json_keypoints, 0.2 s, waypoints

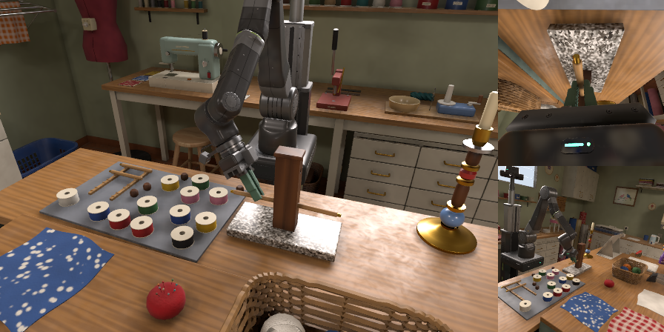R 529 59 100, 17 57 -80, -98 5 -18, 10. Base. Camera 1212 254 570, -84 -27 -48, -31 95 0
{"arm": {"points": [507.8, -9.8, 195.8, 543.5, 58.0, 102.3, 513.7, 59.5, 96.9]}, "base": [0.0, 0.0, 0.000]}

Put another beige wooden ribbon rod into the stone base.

{"arm": {"points": [508.6, 2.2, 195.4, 539.3, 70.1, 100.8, 519.4, 71.1, 97.2]}}
